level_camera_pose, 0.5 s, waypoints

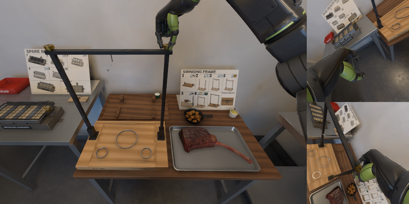R 42 137 448, 1 100 1, -64 0 77, 12, tips 16 29 124, 15 68 126, 7 44 70, -10 41 62, -22 41 56. L -576 412 74, 1 100 -1, 9 -2 -100, 42, tips 15 -18 124, 24 -75 125, 7 -76 125, -10 -40 66, -22 -39 60. Base. Head 0 41. Camera 1436, 0 65 76, 100 0 0
R511534362501600501436500577012t500500500i500500500m500500500r500500500l500500500 L356603268501600499509498400042t500500500i500500500m500500500r500500500l500500500 B500500500 E500500

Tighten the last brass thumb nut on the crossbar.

R511534362501600501436500577005t482505500i516494500 L356603269501600499509498400042m500499500l501500499
